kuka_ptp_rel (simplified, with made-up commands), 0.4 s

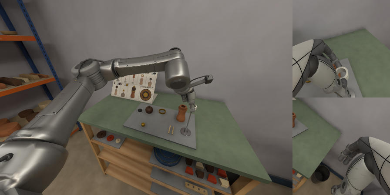R joints 7 100 47 108 -77 103 -153, 373 -419 341, 0 0 -100, 100 0 0, 61, tips 12 13 134, 26 90 135, 7 90 135, -11 44 72. L joints 97 43 -65 103 -109 73 -88, 576 -84 185, -1 -41 -91, -100 2 0, 15, tips 16 -29 122, 18 -72 124, 7 -48 68, -11 -47 60. Torso joints 597. Base. Head 17 30. Camera 141 23 461, 83 25 -50, 28 -96 0

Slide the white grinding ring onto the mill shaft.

R: PTP_REL {A1 -0.01, A2 0.04, A3 -0.02, A4 -0.05, A5 0.02, A6 -0.02, A7 -0.02}
R: GRIP(61.2)
L: PTP_REL {A1 -2.58, A2 -0.37, A3 -2.51, A4 1.85, A5 -3.81, A6 -2.33, A7 2.32}
L: GRIP(0.6)
